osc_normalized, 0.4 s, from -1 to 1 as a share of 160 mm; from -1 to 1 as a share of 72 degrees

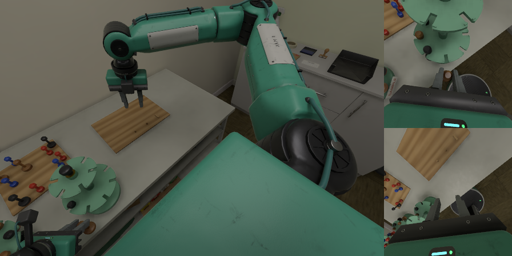R 545 -208 306, 7 8 -99, -55 -83 -11, 39. L 397 129 134, 41 -40 -82, -70 -71 0, 22. Base. Camera 108 -54 681, 44 -45 -78, -71 -70 0

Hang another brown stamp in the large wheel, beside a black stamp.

[0.000, -0.002, -0.001, 0.000, 0.000, 0.000, 0.29, 0.060, -0.062, -0.042, -0.003, -0.002, -0.003, 0.68, 0.000, 0.000, 0.000]
